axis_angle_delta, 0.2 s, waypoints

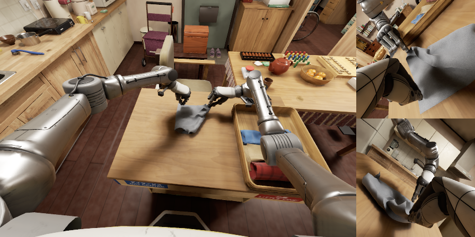R 717 -131 58, 2 52 -85, 4 85 52, 0, tips 16 38 136, 19 49 133, 7 48 68, -12 46 60. L 746 18 31, 16 -1 -99, 0 100 -1, 0, tips 17 -45 135, 18 -54 135, 7 -48 68, -11 -46 60. Base. Camera 134 4 637, 63 4 -78, 7 -100 0

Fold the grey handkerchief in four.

right position: 0.0 0.0 0.0; rotation: 0.58 0.76 0.29 0.1; thumb: 0.6 4.3 -2.2; index: 0.7 -3.3 -2.2; middle: 0.0 0.0 0.0; ring: 0.0 0.0 0.0
left position: -0.2 0.2 1.0; rotation: 0.09 -1.00 -0.03 0.4; thumb: 0.2 -1.3 -0.5; index: 0.2 1.0 -0.4; middle: 0.0 -0.1 0.1; ring: 0.0 0.0 0.1
base: 0.0 0.0 0.0
